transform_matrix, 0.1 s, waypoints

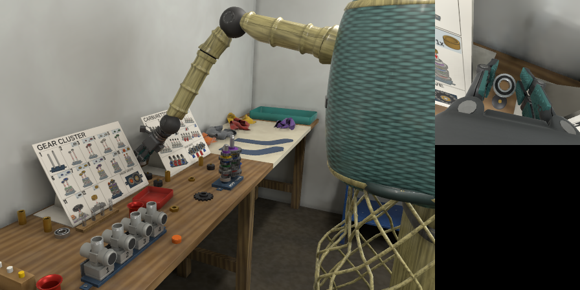R 961 -328 100, 69 -8 -72, -12 -99 0, 46. Base. Camera 247 1049 601, 24 -93 -28, -97 -25 2
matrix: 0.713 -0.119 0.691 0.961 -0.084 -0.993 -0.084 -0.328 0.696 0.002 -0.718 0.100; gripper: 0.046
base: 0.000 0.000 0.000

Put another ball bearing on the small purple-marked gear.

matrix: 0.701 -0.243 0.671 0.845 -0.174 -0.970 -0.169 -0.319 0.692 0.002 -0.722 0.188; gripper: 0.036
